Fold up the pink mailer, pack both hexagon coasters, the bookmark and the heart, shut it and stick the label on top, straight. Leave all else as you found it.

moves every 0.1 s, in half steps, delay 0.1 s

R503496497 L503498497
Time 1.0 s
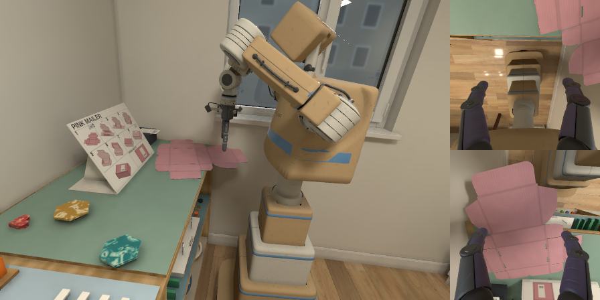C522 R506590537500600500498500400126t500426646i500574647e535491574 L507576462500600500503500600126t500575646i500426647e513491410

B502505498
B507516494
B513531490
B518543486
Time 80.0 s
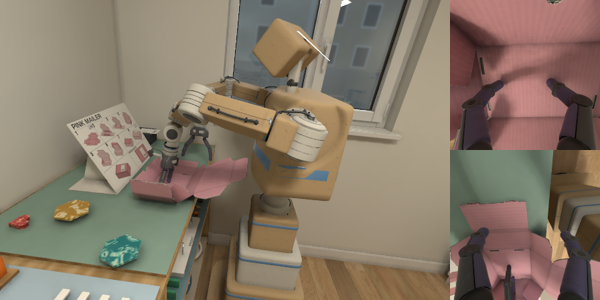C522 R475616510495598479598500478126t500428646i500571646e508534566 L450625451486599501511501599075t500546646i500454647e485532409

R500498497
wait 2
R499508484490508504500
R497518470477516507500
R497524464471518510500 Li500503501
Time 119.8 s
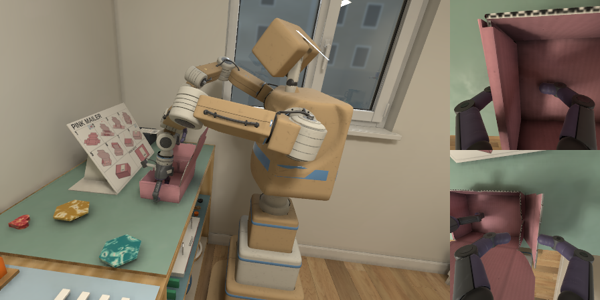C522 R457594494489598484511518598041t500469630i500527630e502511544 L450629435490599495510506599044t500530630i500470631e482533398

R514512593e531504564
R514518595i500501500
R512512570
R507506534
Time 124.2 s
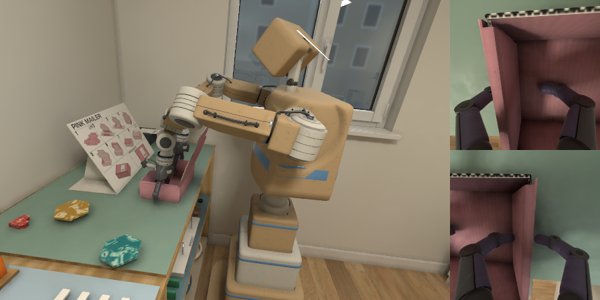C522 R456625485490599491512511599030t500476631i500522631e493530529 L450629435490599496511506599044t500531630i500470631e482533398

Rt500501499i500495500
R503498500503500500500t500500499
R503498503507500499500i500495500
R503498503507500499500i500495500
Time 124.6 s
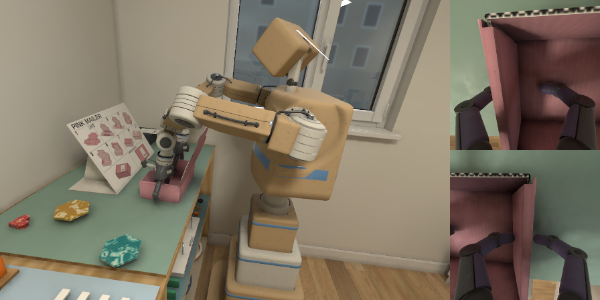C522 R456626485490599491512510599027t500476631i500519631e492530529 L450629435490599495511506599044t500531630i500470631e482533398

R501498501507500499500i500495500
R501498501508500500500i500495500
R503498503508500500500i500495500
R501498501507500499500t500506498i500494497
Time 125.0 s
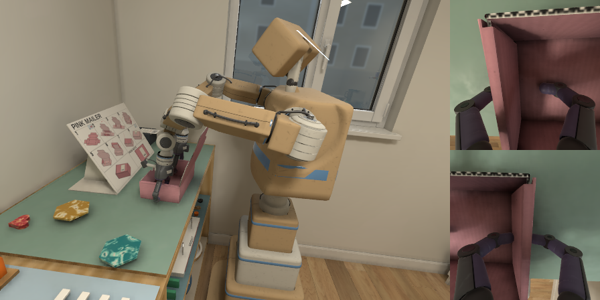C522 R456626486491600497512505599023t500475630i500514631e492530525 L450629435490599495511506599044t500531630i500470631e482533398

R501498501507500499500t500514494i500485490
Rt500521489i500476481 Lt500505507
Rt500522487i500474479
Rt500523488i500472479
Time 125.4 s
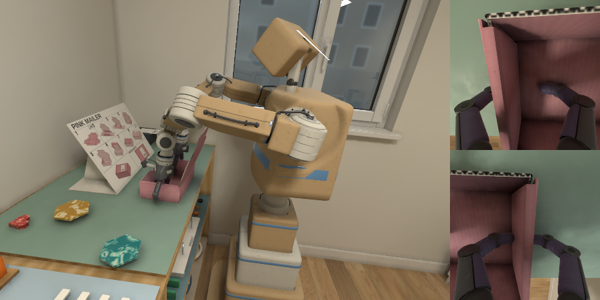C522 R456625486491600500512501599020t500476630i500512630e492529522 L450629435490599496511505599044t500531630i500470631e482533398

Rt500520489
R502494493t500514494i500476482 Lt500506506
R502494493500500500500
Lt500507506
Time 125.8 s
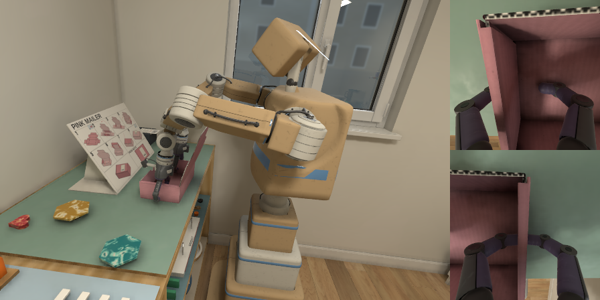C522 R456626487491600501513500599004t500486627i500507629e492530522 L450629436490599495511506599043t500530630i500470631e482533398

Rt500513492i500474479 L505516490
L502500485494502500500
L500476479
L498442480497502500500
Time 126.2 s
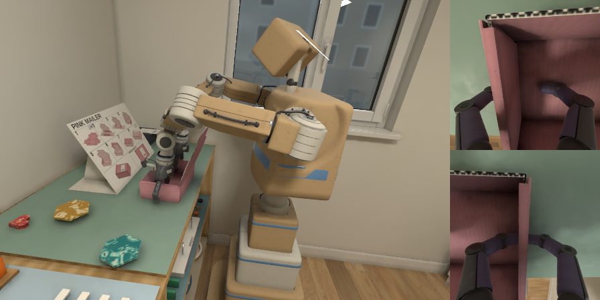C522 R456626487491600502513500599004t500487628i500508630e492529522 L450629435490599495511506599044t500531630i500470631e482532398

L499408490503502500500t500499499
L503392500509496498500t500495495
L505396509515486492500t500495495
L505420520518468484500
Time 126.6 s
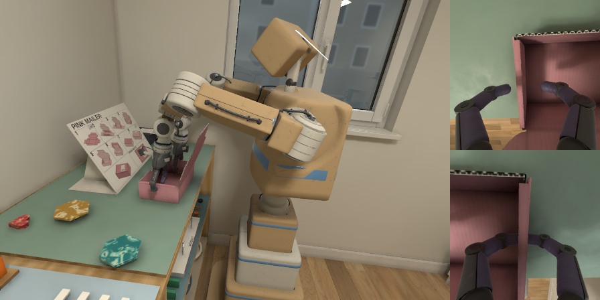C522 R456626486491600501513500599004t500487628i500507630e492529522 L449616433490599496512505599048t500535635i500470631e483522392

L503452530521452475500
L504478537523444471500
L505484536523442471500t500500499
L507486534523440471500
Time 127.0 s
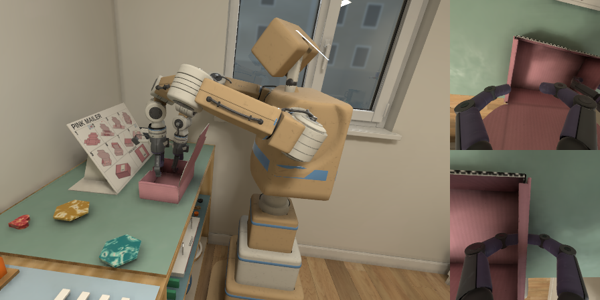C522 R456626486491600501513500599004t500486628i500507630e492529522 L450602439504599511481490598044t500531631i500470631e483520391

Ri500474477 L507488534521440470500
L505488536523440471500
L505488536523440471500
L507488534523442471500
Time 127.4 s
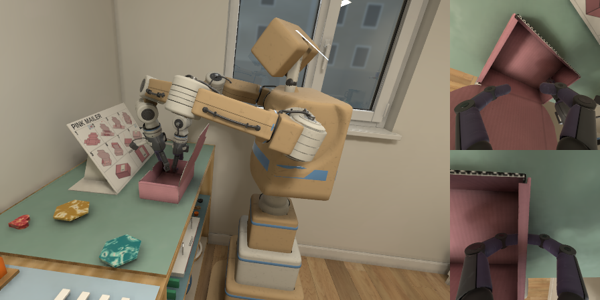C522 R456626486491600501513500599004t500486628i500507630e492529522 L450600446514595528445484582044t500531630i500470631e481525389

L508488536523442471500
L511492539525444471500
L511496544528446472500
L513504553534450472500
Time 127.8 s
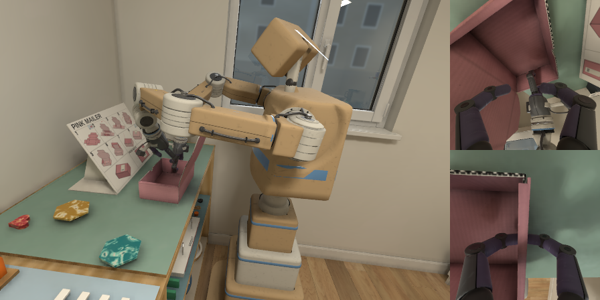C522 R456625486491600501513500599004t500486628i500507630e492529522 L451597455516584552411489545044t500531630i500470631e480534380

L515510567541454471500
L519526580551470475500
L520542590559486481500
L521552594563496489500
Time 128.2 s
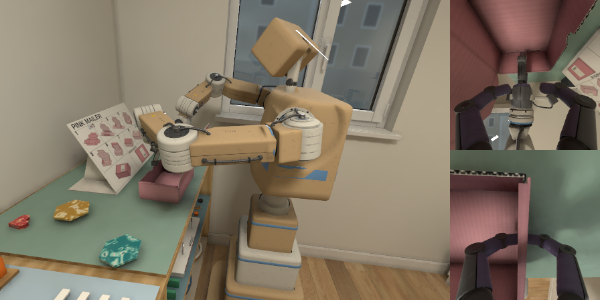C522 R456626486491600501513500599004t500486628i500507630e492529522 L453599469511564576401499515044t500531630i500470631e481553373

L520552590560498494500
L516538562543498496500
L509514527
hold
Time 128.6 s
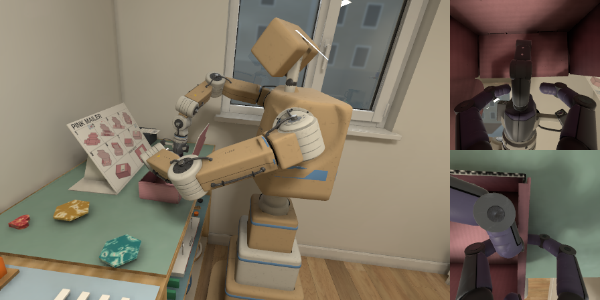C522 R456626486491600501513500599004t500486628i500507630e492529522 L456608486513533594401501513044t500531630i500470631e487574380

R503498500
hold
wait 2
L504498502
hold
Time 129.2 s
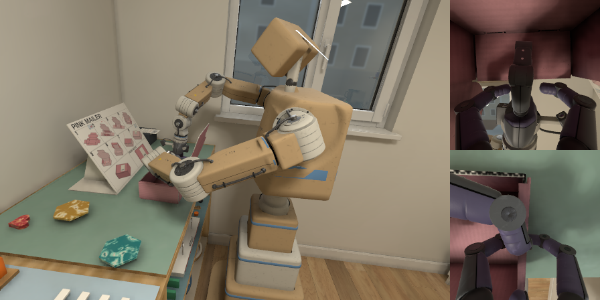C522 R456626486491600501513500599004t500486628i500507630e492529522 L456608487512529595401500512044t500531630i500470631e487575380

hold
L504496499
Rt500513492i500474476
L503498497501500501500
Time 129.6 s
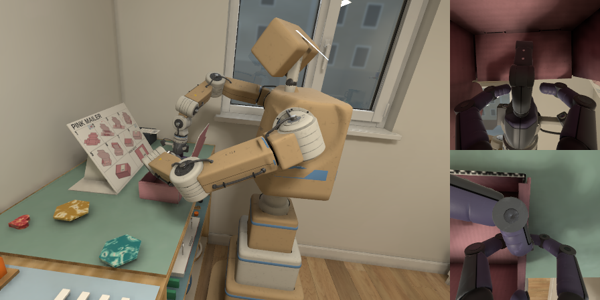C522 R456626486491600501513500599004t500486628i500507630e492529522 L457608487512529595401500512044t500531630i500470631e487575380

L502500493
L500502492503500500500
L500506494504500499500
L500510497504500499500
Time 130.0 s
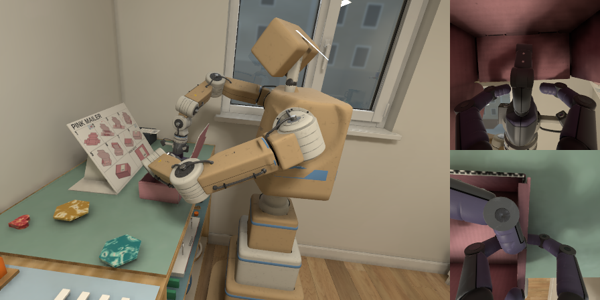C522 R456626486491600501513500599004t500486628i500507630e492529522 L456609486512528595401500513044t500531630i500470631e487575379

L504510499
L504510499503500500500
L504514499503500500500
L504516499
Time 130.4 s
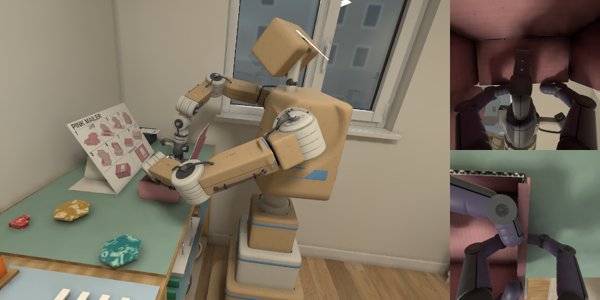C522 R456626486491600501513500599004t500486629i500507630e492529522 L456610486512524596401499513044t500531630i500470630e488576380

L504516499t500499501
hold
hold
hold
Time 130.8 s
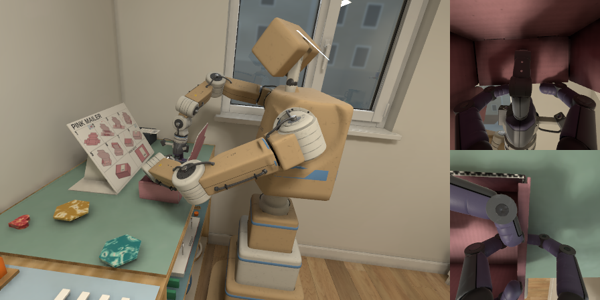C522 R456626486491600501513500599004t500486629i500507630e492529522 L456610486512523596401499513044t500531630i500470630e488577380

Rt500513493i500475478 L504514499
Rt500506497i500486490 L504500499483500502500
Rt500499500i500499500 L506486495471500504500i500501501
Rt500498500i500502500 L503476476483502502500
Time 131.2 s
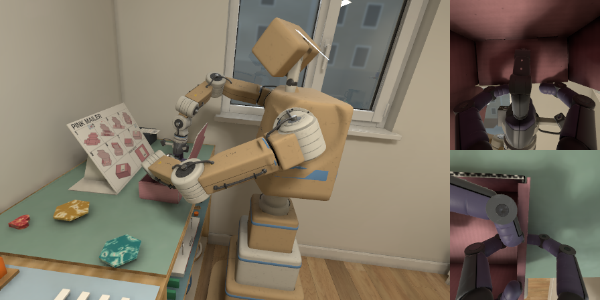C522 R456626486491600501513500599004t500486629i500507630e492529522 L456610486512527596401500512044t500530630i500469630e488576380

Rt500496500i500505500 L498470453503502500500
Rt500489501i500516500 L492470432504502504500
R503492500t500479502i500524500 L488468427494506511500
R503466500t500486501i500519500 L485464430472510520500
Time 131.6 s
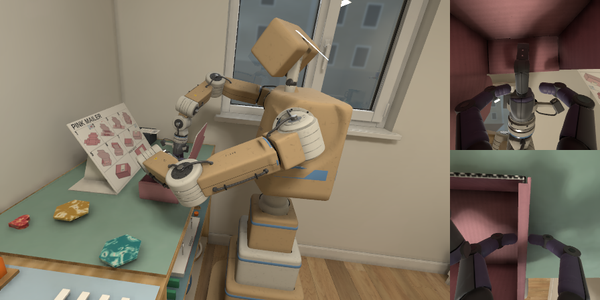C522 R456626486491600501513500599022t500477630i500516630e492529522 L455605476512534593401497513043t500530630i500470631e487572372

R503438500t500495500i500510500 L483462431452510528500i500500499
R503424497t500502500 L485460433440510533500
R504418499 L485458433436512534500
R502418511494500500500t500502500 L485460433436512534500
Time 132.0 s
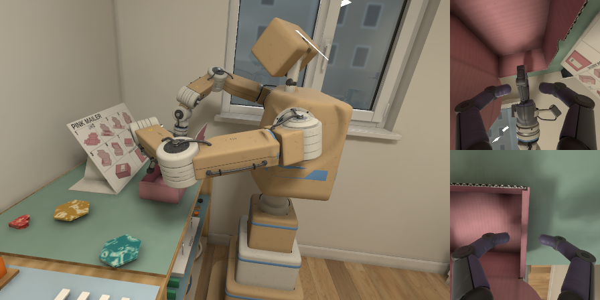C522 R456614486491600501512500599045t500468631i500530630e494523523 L451599461508564576404485523043t500530631i500470630e482555365

R500420530490500501500 L486462440442510531500
R499420550483498502500 L491472460459506521500
R502432555479498503500
R500456538484498501500
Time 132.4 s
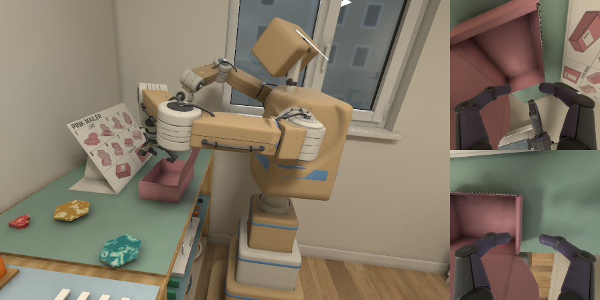C522 R455598492489599492512509599044t500469630i500530630e498513533 L448594450499586552408478534043t500530631i500470630e480536369

R502482514494500500500
hold
hold
Ri500500501
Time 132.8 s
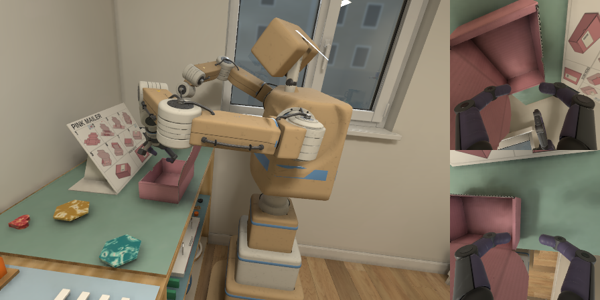C522 R455594495489599487511514598044t500469630i500530630e501511541 L448594450499586551408479534043t500530631i500470630e480535370

Rt500495505i500505506
Rt500486512i500519514
Rt500471516i500534516
Rt500463510i500537510
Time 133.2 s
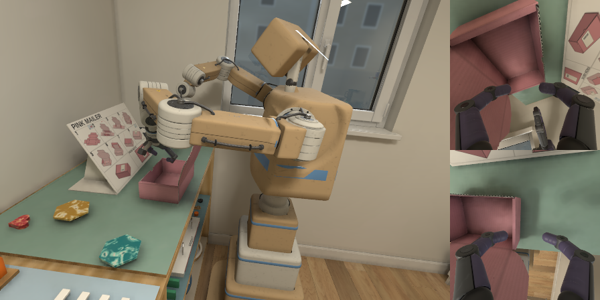C522 R455594495489599487511514598066t500460640i500542641e501511541 L448594450499586551409479534043t500530631i500470630e480535370

R503498500i500524503
Rt500485499i500511499
hold
hold
Lt500501500i500499501
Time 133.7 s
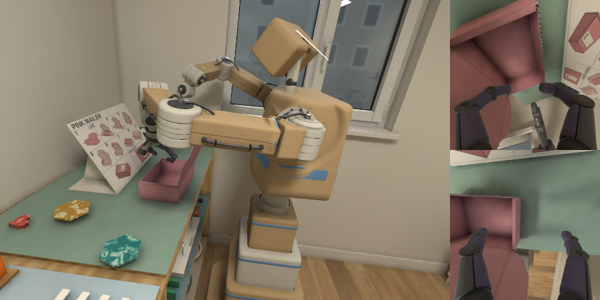C522 R455594495489599488511514598126t500425646i500574647e501511541 L448594450499586551409479534043t500530631i500470630e480535370

Lt500505505i500494506
Lt500515512i500481514
Lt500529515i500467515
Lt500537510i500464509
Li500476503
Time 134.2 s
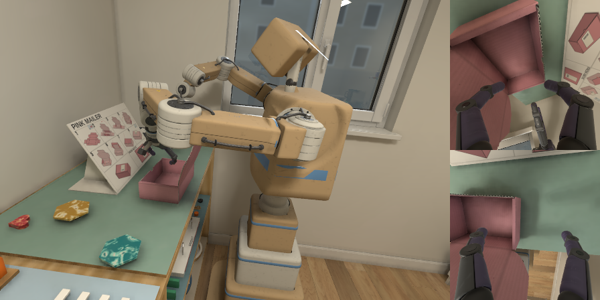C522 R455594495489599488511514598126t500425646i500574647e501511541 L448594450499586551408479534078t500546643i500451644e480535370

Lt500515499i500488500
hold
hold
R504482534484498501500e520500549 L496502455489494497500t500495500i500505500
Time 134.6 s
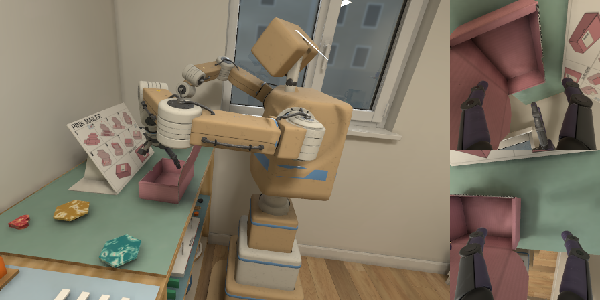C522 R455594495489599488511514598126t500425646i500574647e501511541 L448594450499586551408479534126t500574646i500426647e480535370

R504466570469496501500e545506603 L490508409479488495500t500494500e508468473
R507456591457494504500e564516626 L488508386475484493500t500494500i500504500e513456464
R509460584460496507500 L488508386475484493500t500498501i500503501e514456468
R506474554474498504500 L488510383476482492500t500490503i500516504e514462474
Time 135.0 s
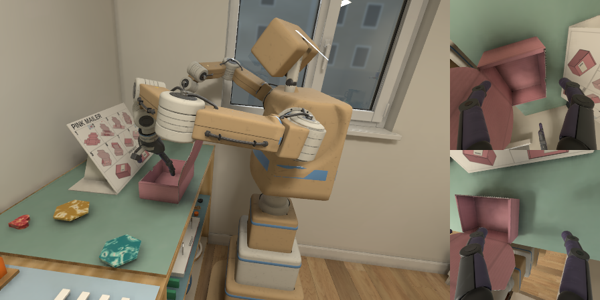C522 R455589506489595470509531595126t500425646i500574647e509512558 L446596435499591541406485530121t500568646i500431647e482530365

L489512381478480493500t500498501i500505501e515464472
R500496497497500500500 L489512378478480493500t500491502i500515503e515472472
L490512382479480495500t500502499i500498499e512482478
L494512384479480495500t500505498i500492497e514480479
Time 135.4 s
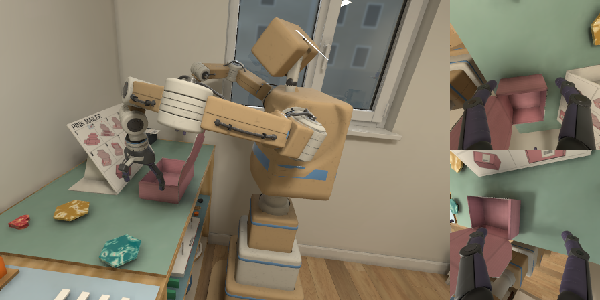C522 R455586512487590459507542590126t500425646i500574647e514515567 L443599408499597525402495517101t500561648i500443650e486523357

L495512385479480498500e512484481
L495510385479478498500e511490482
L495510385479478498500
L495510385479478498500
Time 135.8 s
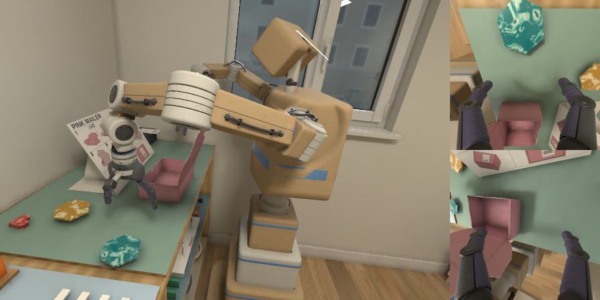C522 R455586512487590459508542590126t500425646i500574647e514515567 L442602387499599513400499504117t500567646i500434647e489520351

L497508389480478499500
L499504431487486501500
L503500473
hold
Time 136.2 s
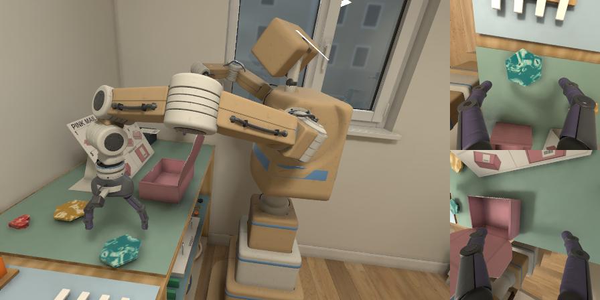C522 R455586512487590459508542590126t500425646i500574647e514515567 L441604366500600501400500490118t500568646i500433646e491520347

hold
hold
hold
L506524503500498500500
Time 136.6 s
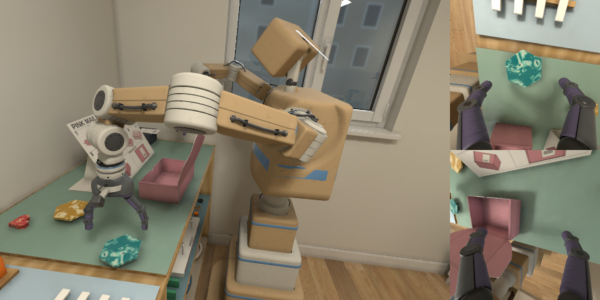C522 R455586512487590459508542590126t500425646i500574647e514515567 L442604366500600500400500490118t500568646i500433646e491520347

L507550505
R503498500 L506556503
L504546502
L504538502
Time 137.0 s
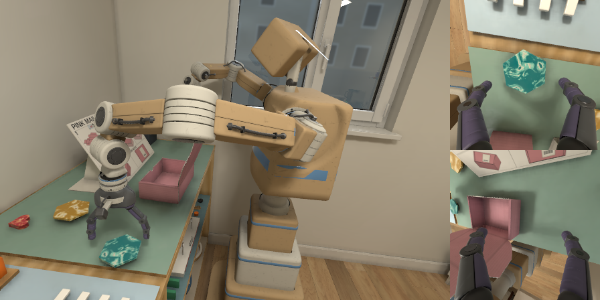C522 R455586512487590459508542590126t500425646i500574647e514515567 L442612366500600500401500490118t500568646i500433646e490525347

L504534502
L503532500
L503528500
L504518499
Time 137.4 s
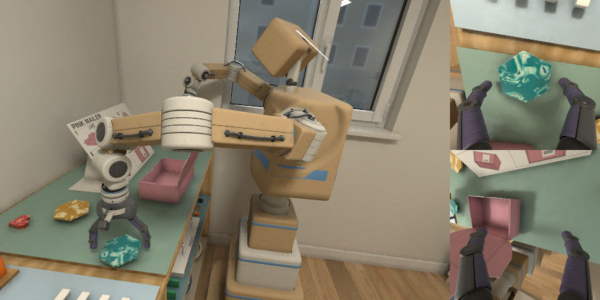C522 R455586512487590459508542590126t500425646i500574647e514515567 L442621366500600500401500489118t500568646i500433646e489529347

hold
L503498500
hold
Lt500493500i500505500
hold
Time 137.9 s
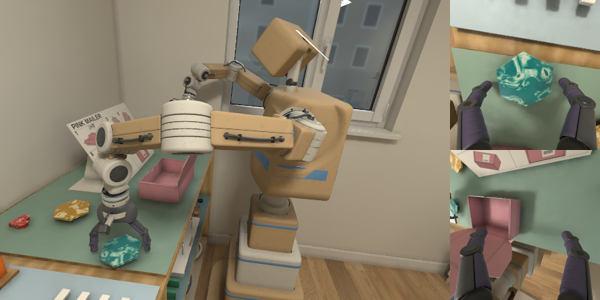C522 R455586512487590459508542590126t500425646i500574647e514515567 L442623366500600500401500489118t500568646i500433646e489531347

Lt500495500i500505500
Li500505500
Lt500499500i500505500
Li500505500
Lt500497500i500505500
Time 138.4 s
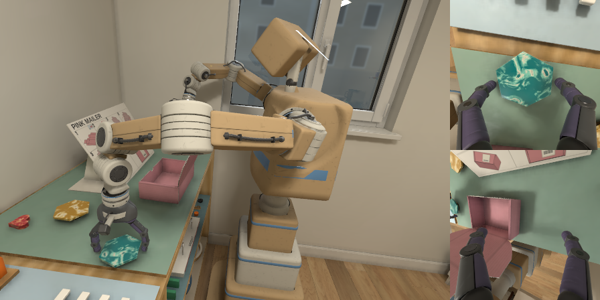C522 R455586512487590459508542590126t500425646i500574647e514515567 L442623366500600500401500489103t500561646i500441646e489531347

Lt500497500i500505500
Lt500496500i500505500
Lt500497500i500506500
Lt500497500i500506500
Lt500497500i500501500
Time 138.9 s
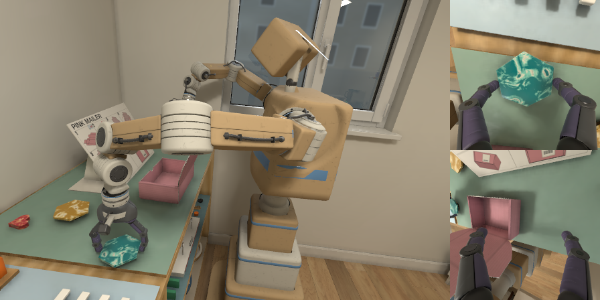C522 R455586512487590459508542590126t500425646i500574647e514515567 L442623366500600500401500489092t500556646i500448646e489531347

Lt500496501i500507501
Lt500491501i500516500
Lt500486501i500523499
hold
Lt500483500i500523498
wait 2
L503476500t500484500
L503450503
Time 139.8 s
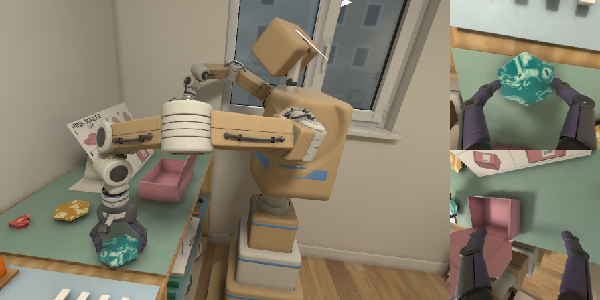C522 R455586512487590459508542590126t500425646i500574647e514515567 L442623366500600500401500489088t500555646i500450647e489531347

L505428514499508499500
L507424531499518499500
L508440566497538497500
L510462597497558497500
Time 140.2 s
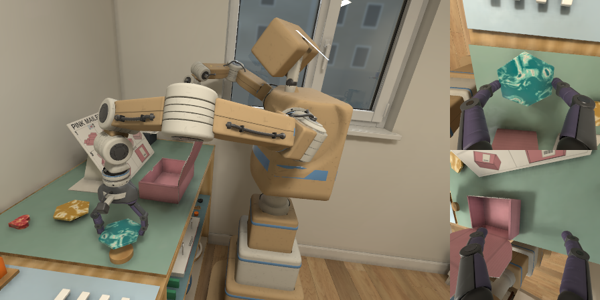C522 R455586512487590459508542590126t500425646i500574647e514515567 L442611369500600500400500495088t500555646i500450647e490524348

L513476615494570497500e478472585
L516478618496572498500e482472590
L519478616496572501500
L517480614497572503500
